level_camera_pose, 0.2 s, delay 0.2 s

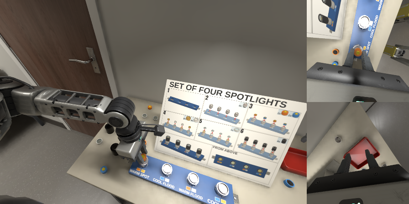R 587 413 230, 0 100 1, 67 1 -74, 44. L -39 427 194, 20 98 -7, -32 0 -95, 23. Base. Camera 507, 0 67 74, 100 0 0
R647603307500600501567501426044 L490607298520598493468500405023 B500500500

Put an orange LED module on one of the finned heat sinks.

L490609298520598493468500405017
